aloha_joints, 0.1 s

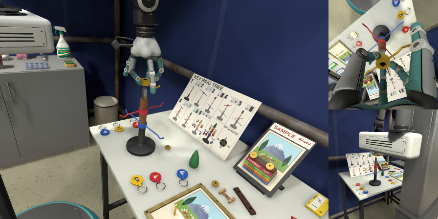R joints 21 22 132 4 23 -22, 436 -137 1062, 7 0 -100, 100 -4 7, 31, tips 0 -24 146, 92 -30 144, 14 18 146, -14 19 146, -90 -29 145. Torso joints 879. Base. Camera 35 -673 1291, 62 64 -45, 76 -64 11
[0.368, 0.386, 2.296, 0.072, 0.396, -0.390, 0.20, 0.000, -0.024, 0.146, 0.092, -0.030, 0.144, 0.014, 0.018, 0.146, -0.014, 0.019, 0.146, -0.090, -0.029, 0.145, 0.879, 0.000, 0.000, 0.000]

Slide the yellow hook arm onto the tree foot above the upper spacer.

[0.365, 0.397, 2.295, 0.073, 0.386, -0.389, 0.10, 0.000, -0.016, 0.143, 0.092, -0.030, 0.144, 0.011, 0.012, 0.143, -0.010, 0.014, 0.144, -0.089, -0.029, 0.145, 0.879, 0.000, 0.000, 0.000]
